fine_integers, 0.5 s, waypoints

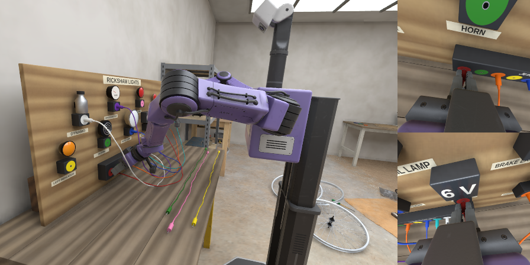R 649 -200 212, 76 -2 -65, -2 -100 0, 12. L 647 160 85, 76 -1 -65, -2 -100 0, 12. Base. Camera 191 827 435, 17 -96 -22, -98 -19 6
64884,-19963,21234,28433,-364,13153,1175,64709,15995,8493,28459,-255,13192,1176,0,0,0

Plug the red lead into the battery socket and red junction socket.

66665,-20024,20881,28382,-355,13253,0,66395,15982,8178,28425,-229,13290,0,-60,0,3
